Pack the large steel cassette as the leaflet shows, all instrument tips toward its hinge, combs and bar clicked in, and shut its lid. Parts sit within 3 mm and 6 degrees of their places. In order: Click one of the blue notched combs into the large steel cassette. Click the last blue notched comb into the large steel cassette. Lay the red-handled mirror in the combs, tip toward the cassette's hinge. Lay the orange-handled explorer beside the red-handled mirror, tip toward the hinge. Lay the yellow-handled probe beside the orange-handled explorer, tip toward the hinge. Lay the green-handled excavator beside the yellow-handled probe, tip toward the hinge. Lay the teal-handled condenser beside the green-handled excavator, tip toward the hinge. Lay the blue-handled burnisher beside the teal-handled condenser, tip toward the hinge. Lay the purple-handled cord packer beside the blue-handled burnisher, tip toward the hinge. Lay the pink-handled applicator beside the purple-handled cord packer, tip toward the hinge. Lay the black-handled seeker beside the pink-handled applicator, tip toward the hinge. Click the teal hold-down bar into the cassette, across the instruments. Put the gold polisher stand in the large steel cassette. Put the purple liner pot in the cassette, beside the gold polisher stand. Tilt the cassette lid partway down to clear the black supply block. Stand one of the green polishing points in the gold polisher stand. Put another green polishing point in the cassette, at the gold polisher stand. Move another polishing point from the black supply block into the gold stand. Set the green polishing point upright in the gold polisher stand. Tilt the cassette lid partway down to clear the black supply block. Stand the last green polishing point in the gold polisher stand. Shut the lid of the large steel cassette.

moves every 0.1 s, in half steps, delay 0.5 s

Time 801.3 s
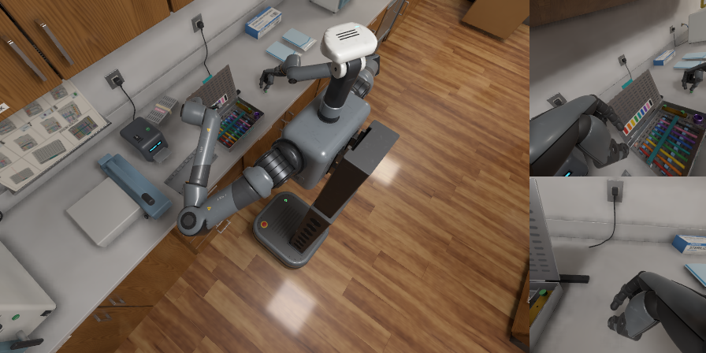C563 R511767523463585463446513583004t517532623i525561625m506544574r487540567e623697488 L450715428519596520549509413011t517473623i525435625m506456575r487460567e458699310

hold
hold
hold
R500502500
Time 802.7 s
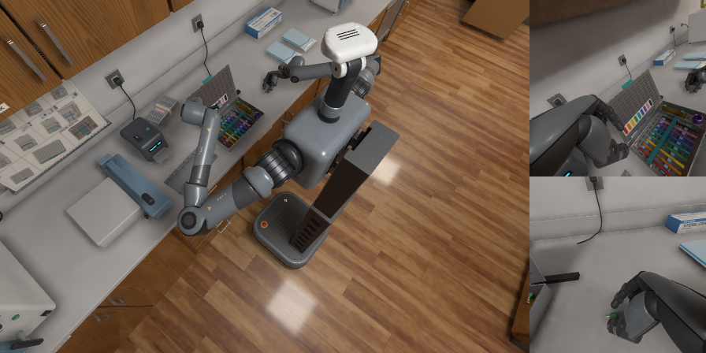C563 R516772525457579455452522585007t517529623i525563625m506544575r487540567e624697488 L450715428519596520549509413011t517473623i525435625m506456575r487460567e458699310

R500500500
hold
hold
hold
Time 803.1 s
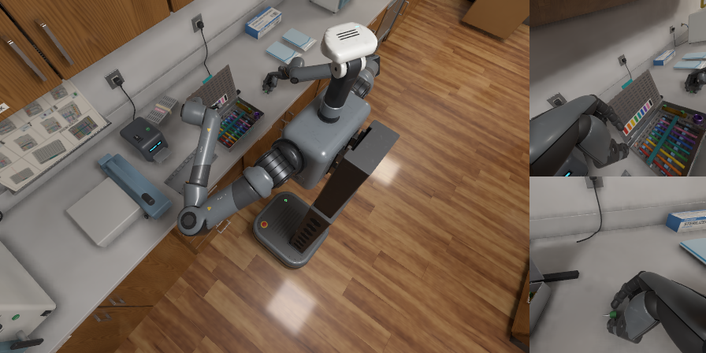C563 R515774525457579455452522585007t517529623i525563625m506544575r487540567e624698488 L450715428519596520549509413011t517473623i525435625m506456575r487460567e458699310

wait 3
Rt500504500i499496500
hold
Rt500504500i499496500
Rt500504500i499495500
hold
Rt500504500i499495500
Rt501502499i500497499r500500499
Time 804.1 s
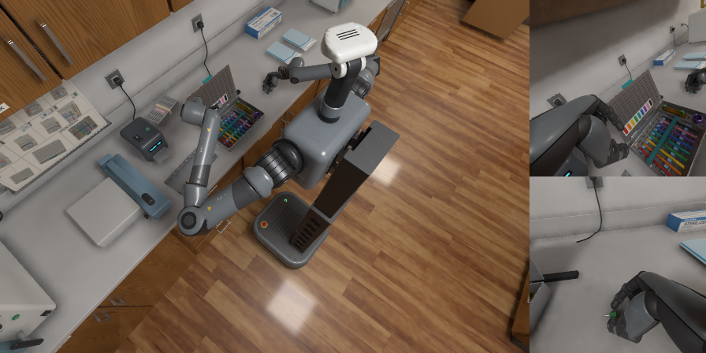C563 R515774525457579455452522585005t517531623i525561625m506544575r487540567e624698488 L450715428519596520549509413011t517473623i525435625m506456575r487460567e458699310

Rt501503499i500497498m500500497r500500497
Rt501505499i500495498
Rm500500497r500500497
Rm500500497r500500498
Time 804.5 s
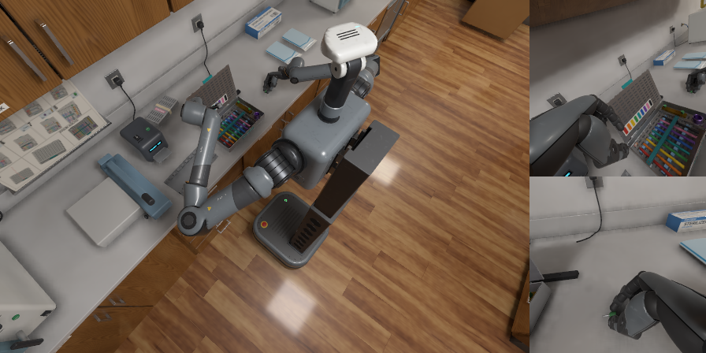C563 R515774525457579455452522585000t517534624i524557625m506544575r487540567e624698488 L450715428519596520549509413011t517473623i525435625m506456575r487460567e458699310

hold
Rm500500498r500501498
R500502500
R500504500t501506499i500495499m500500499
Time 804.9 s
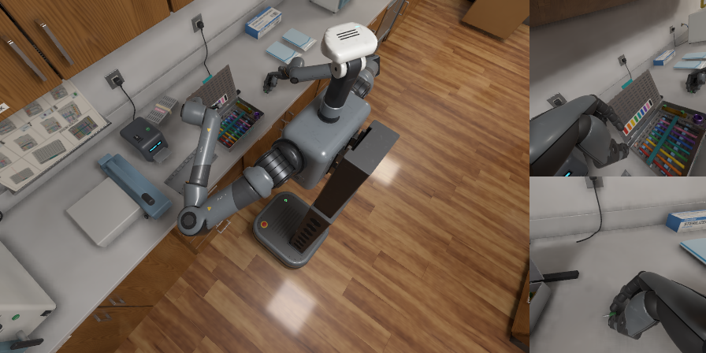C563 R515774525457579455452522585000t517535624i524555625m506544572r487540564e624698488 L450715428519596520549509413011t517473623i525435625m506456575r487460567e458699310

R500506498t501506498m500500499r500500499
Rt501507498i500495498m500500498
Ri500494498r500501498
R500508500t501507498m500501498
Rm500501498r500501498
hold
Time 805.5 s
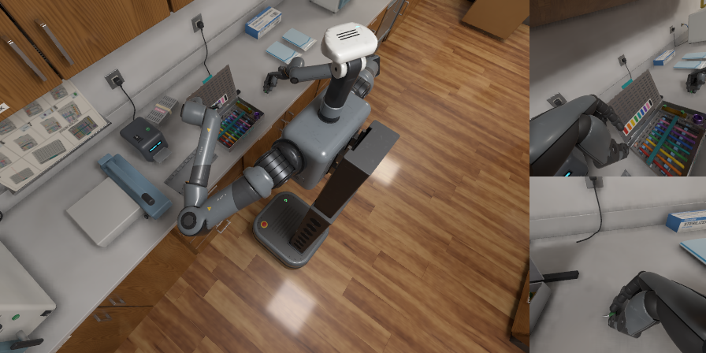C563 R515774525457579456452522585000t517535624i524555625m506544569r487541561e624698488 L450715428519596520549509413011t517473623i525435625m506456575r487460567e458699310

hold
R500502502500500500500
hold
R500502500
hold
R500500500
hold
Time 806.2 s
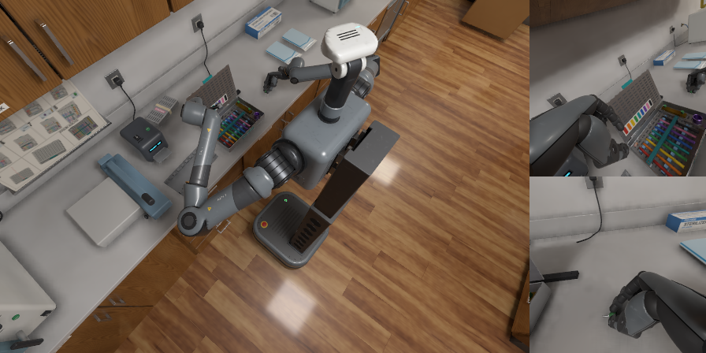C563 R515774525457579456452522585000t517535624i524555625m506545566r487542559e623698488 L450715428519596520549509413011t517473623i525435625m506456575r487460567e458699310

hold
hold
Rt501507498m500500499
Rt501503499i500498499
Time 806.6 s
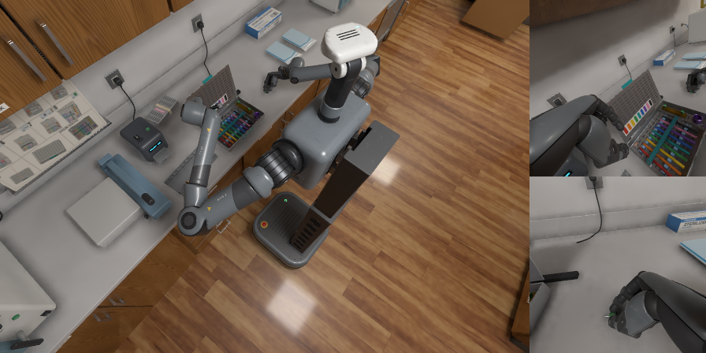C563 R515774525457578456452522585000t516535624i524555625m506545566r487542558e624698488 L450715428519596520549509413011t517473623i525435625m506456575r487460567e458699310

Rt500499500i500501500m500500501
Ri500501500m500500501
Rt500498500i500502500
Rt500498500i500502500
Rt500496500i500504500
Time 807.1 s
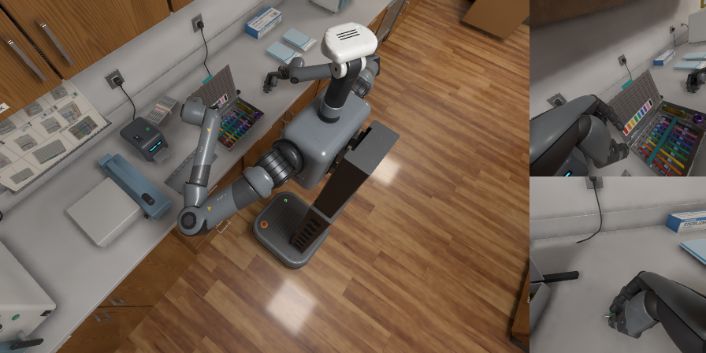C563 R515773525457579456452522585000t516536624i524555625m506545566r487542558e624698488 L450715428519596520549509413011t517473623i525435625m506456575r487460567e458699310

Rt500496500i500506500m500499504r500499504
Rt500498500i500504500m500500505r500499505
Rt501500500m500500506r500499506
Rm500500505r500499504
Rr500499503
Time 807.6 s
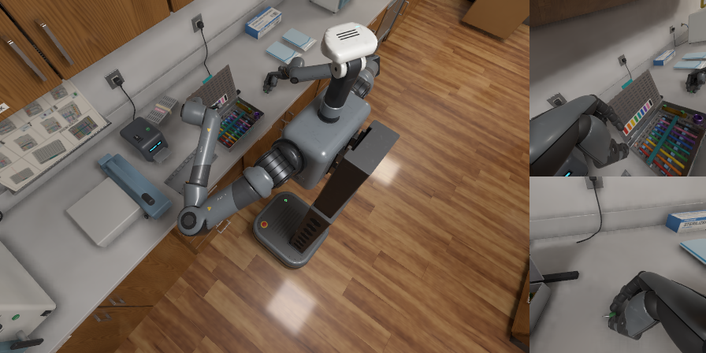C563 R515774525457579456452522585001t516533624i524557625m506545566r487542558e624698488 L450715428519596520549509413011t517473623i525435625m506456575r487460567e458699310

R500500498i500501500
R502492498t500499500i500502500m500500501r500500501
R502484498i500501500
R500480500498500502500t500497500i500503500
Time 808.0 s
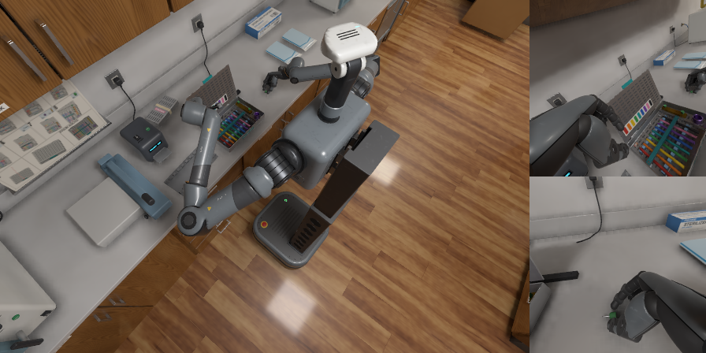C563 R515774525457579456452522585006t516530624i525561625m506544571r487541563e624698488 L450715428519596520549509413011t517473623i525435625m506456575r487460567e458699310

R500482500495500503500t500499500i500501500
R500482502493500505500t500496500i500504500
R500484502492500507500
R500490500495500505500
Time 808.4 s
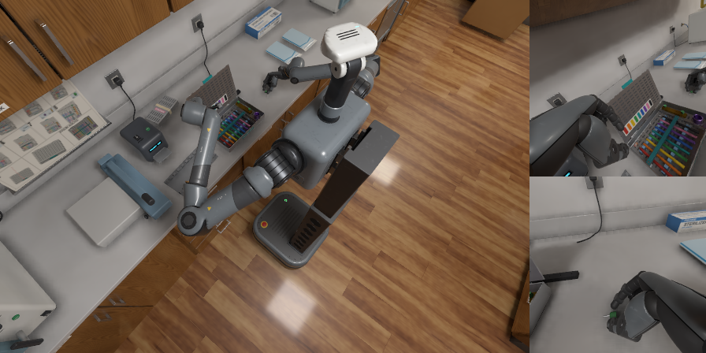C563 R516773525457579456452522585006t517530624i525562625m506544574r487540566e624698488 L450715428519596520549509413011t517473623i525435625m506456575r487460567e458699310

R502496500
hold
hold
hold
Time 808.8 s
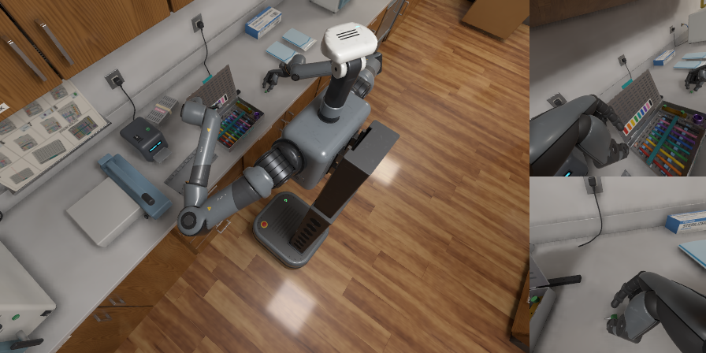C563 R516769525455576453452524584010t517528624i525565625m506544575r487540566e625694489 L450715428519596520549509413011t517473623i525435625m506456575r487460567e458699310

Rt500498500i500503501
Rt500489501i501514502
Rt500475501i502525501
Rt501469499i503529499
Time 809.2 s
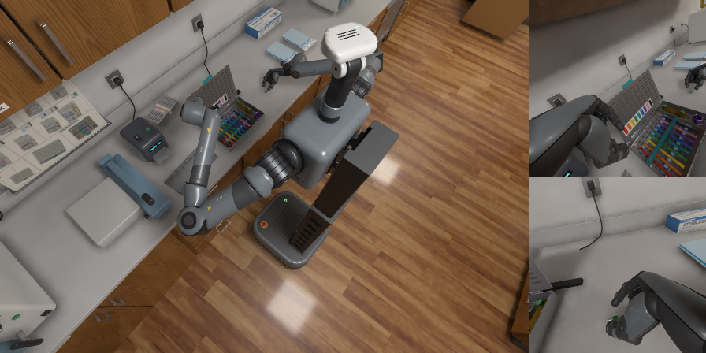C563 R516768525454574452451524584014t517525624i525567625m506544575r487540566e625693489 L450715428519596520549509413011t517473623i525435625m506456575r487460567e458699310

Rt501475498i503525497
Rt500483497
hold
hold
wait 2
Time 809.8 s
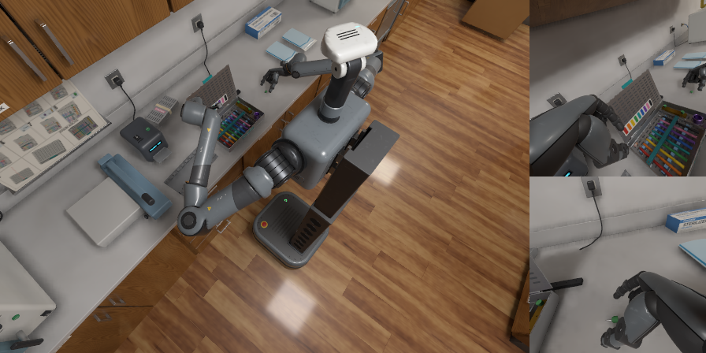C563 R516768525454574452451524584047t517504625i528591627m506544575r487540566e625693489 L450715428519596520549509413011t517473623i525435625m506456575r487460567e458699310

Rt500510502i500496501
Rt500515502i499491501
Rt500516497i499490500
Rt500512494i499493499
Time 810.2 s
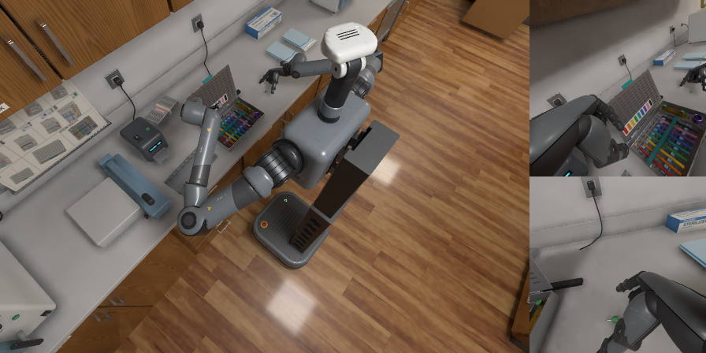C563 R516768525454574451451524584070t517487622i529604624m506544575r487540566e625693489 L450715428519596520549509413011t517473623i525435625m506456575r487460567e458699310

Rt500510488
Rt500512487i500494493
Rt500511490i499490486
Rt500510495i499489485
Rt500507498i499491490
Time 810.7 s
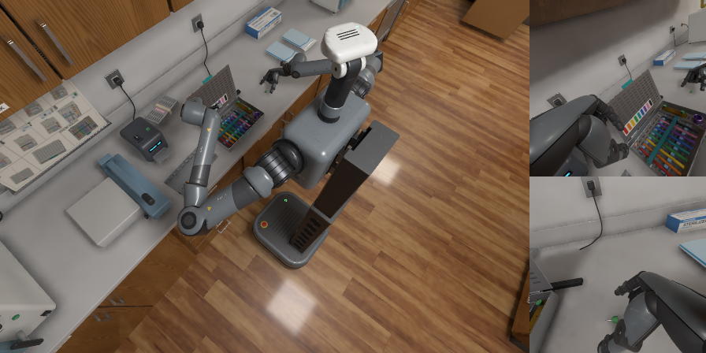C563 R516768525454574451451524584051t517501624i528594627m506544575r487540566e625693489 L450715428519596520549509413011t517473623i525435625m506456575r487460567e458699310

Rt500505499i499490496
Rt500503500i499490499
Ri499495499
Ri500495500
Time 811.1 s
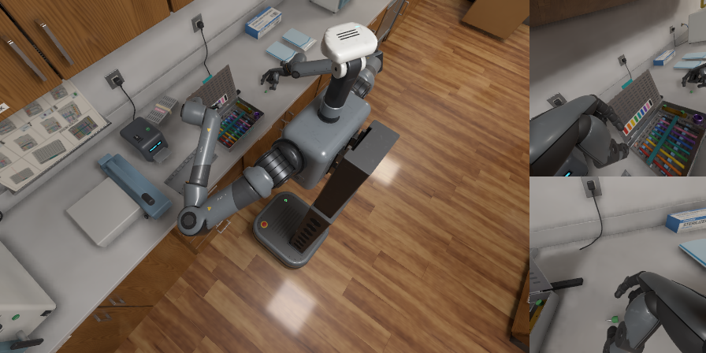C563 R516768525454574451451524584031t517516609i527583619m506544575r487540566e625693489 L450715428519596520549509413011t517473623i525435625m506456575r487460567e458699310

hold
Rt500502500
Rt500501500
Rt500502499i500496499m500500499r500500499
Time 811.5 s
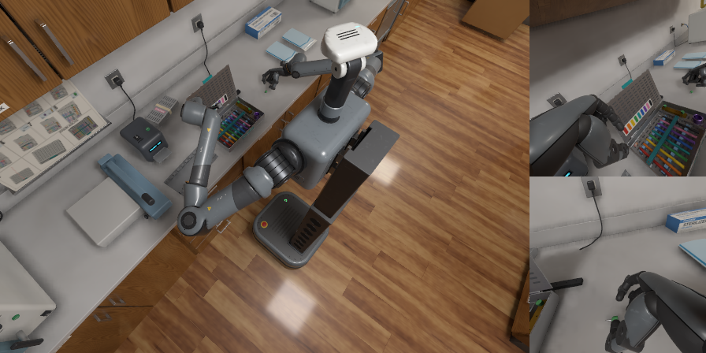C563 R516768525454574451451524584017t517523607i526570609m506544575r487540566e625693489 L450715428519596520549509413011t517473623i525435625m506456575r487460567e458699310

Rt500502500i500500499m500500501r500500501
Ri500501500
Rm500500501r500500501
hold
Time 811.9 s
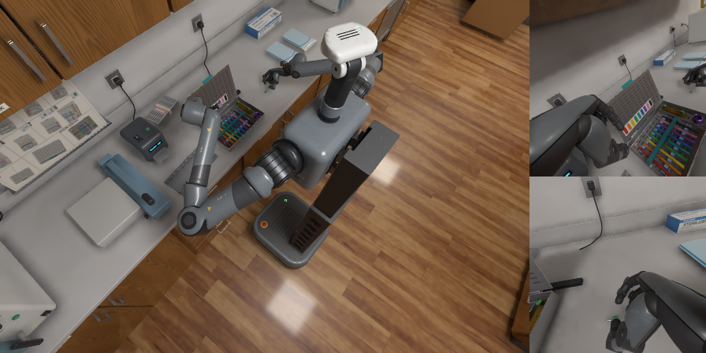C563 R516768525454574451451524584013t517525608i526565609m506544575r487540566e625693489 L450715428519596520549509413011t517473623i525435625m506456575r487460567e458699310

hold
R498502498512496490500
R497502497525492481500
R495502497532490476500
R495504497532490476500
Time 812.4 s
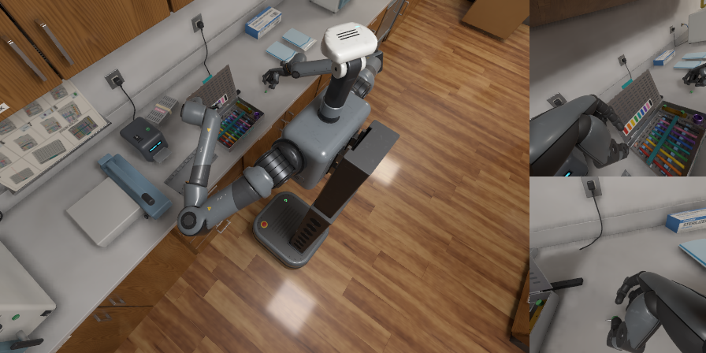C563 R516768525454574451451524584011t517527608i526565609m506544575r487540567e625693489 L450715428519596520549509413011t517473623i525435625m506456575r487460567e458699310

R495506497530488476500
R495506497530488476500
R493506494530490476500
R495504495529490478500
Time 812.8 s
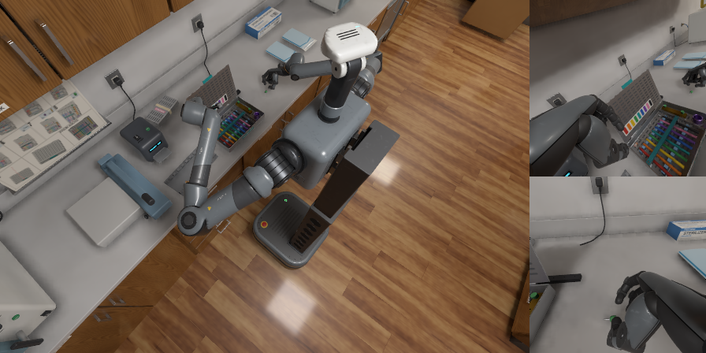C563 R516768525463583459450519585011t517527608i526566609m506544575r487540567e624694489 L450715428519596520549509413011t517473623i525435625m506456575r487460567e458699310

R495504495529488478500
R495506497529490478500
R497516497519494486500
R498522498
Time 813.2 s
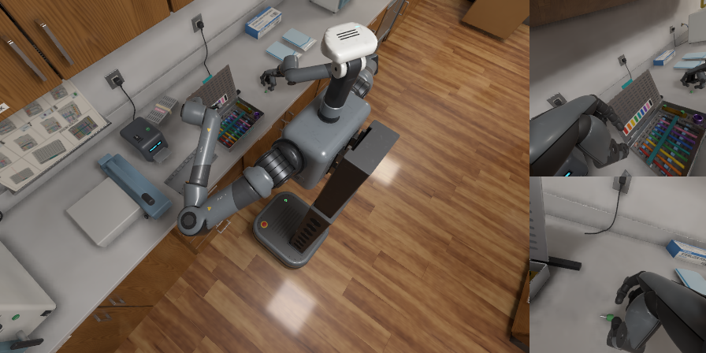C563 R515770525482596478446509584011t517527608i526566609m506544575r487540567e622698489 L450715428519596520549509413011t517473623i525435625m506456575r487460567e458699310

R500520498
R502514500
R500508500
hold
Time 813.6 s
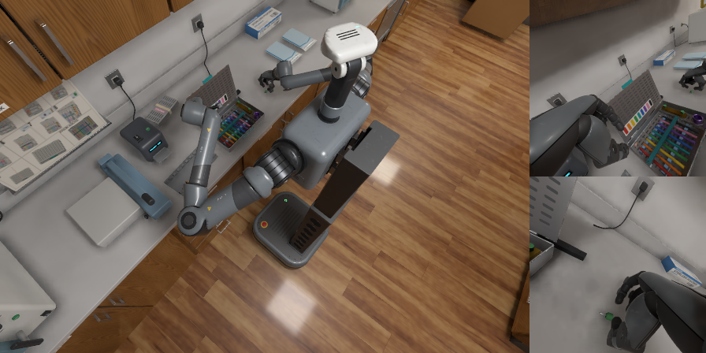C563 R515771525499600498441501581011t517527608i526566609m506544575r487540567e617701490 L450715428519596520549509413011t517473623i525435625m506456575r487460567e458699310

R500500500
hold
hold
R502506498
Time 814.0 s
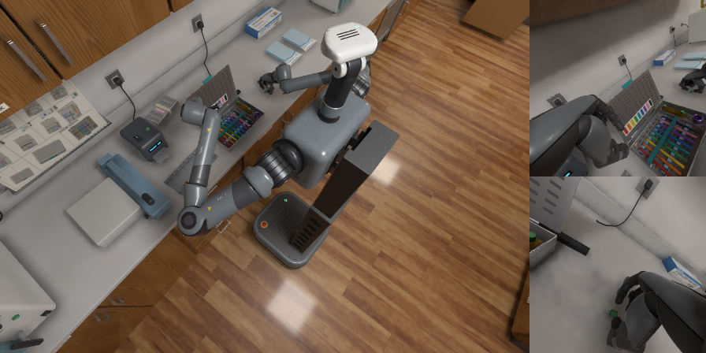C563 R515775525500600499441501580011t517527608i526566609m506544575r487540567e616704489 L450715428519596520549509413011t517473623i525435625m506456575r487460567e458699310

R502512498498502500500
R502512498
R500508500500502500500
R500506500
Rt500503500i500497500
Rt500505500i500495500
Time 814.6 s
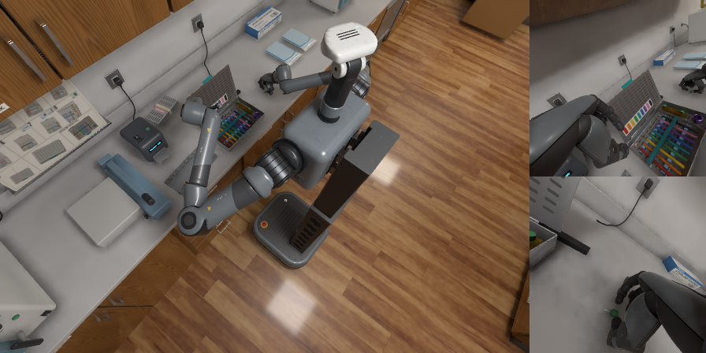C563 R515776525500600499441501580011t517527608i526566609m506544575r487540567e616705489 L450715428519596520549509413011t517473623i525435625m506456575r487460567e458699310

hold
Ri500496500
Ri500496500
Ri500496500
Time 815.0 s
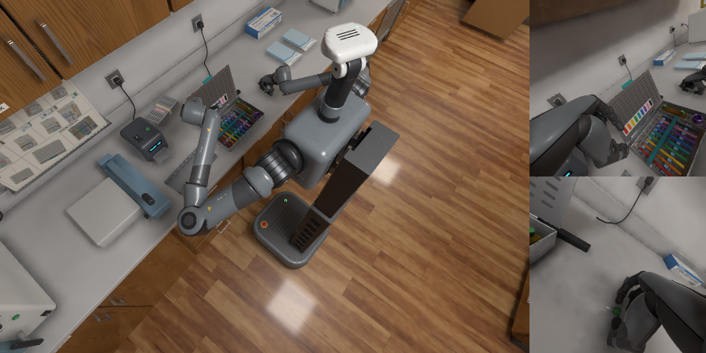C563 R515778525500600499442501581011t517527608i526565609m506544575r487540567e616706488 L450715428519596520549509413011t517473623i525435625m506456575r487460567e458699310

Rt500502500i500496500
R500502500t500498500i500501500
Rt500501499i500499499m500500498r500500498
Rt500502499i500498499m500500497r500500497
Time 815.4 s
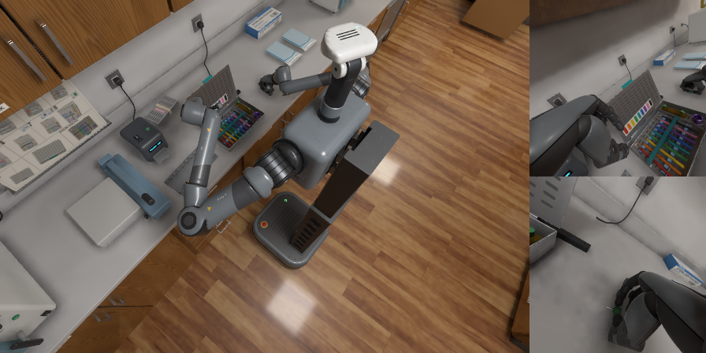C563 R515778525500600499442501581004t517532607i525560608m506544575r487540567e616706488 L450715428519596520549509413011t517473623i525435625m506456575r487460567e458699310

Rt501503499i500497499
Rm500500497r500500497
Rt501503499m500500497r500500497
Rm500500497r500500497
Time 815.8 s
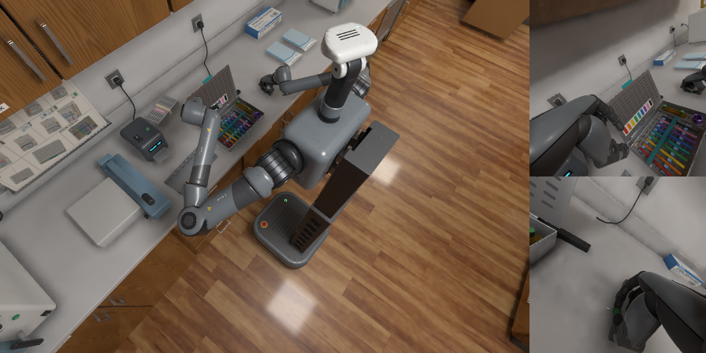C563 R515778525500600499442501581001t517533607i525557608m506544575r487540567e616706488 L450715428519596520549509413011t517473623i525435625m506456575r487460567e458699310

Rm500500497r500500497
Rt500503500i500497500m500500497r500500497
R500498500
R502494500i500497499m500500497r500501498
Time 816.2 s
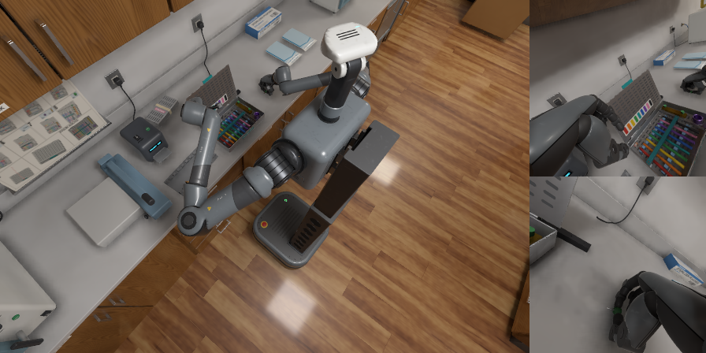C563 R515778525500600499442501581001t518533607i525557608m506544572r487540564e616706488 L450715428519596520549509413011t517473623i525435625m506456575r487460567e458699310

R502488500
R500484500t501504499i500496498r500502499
R500482500
R500482500
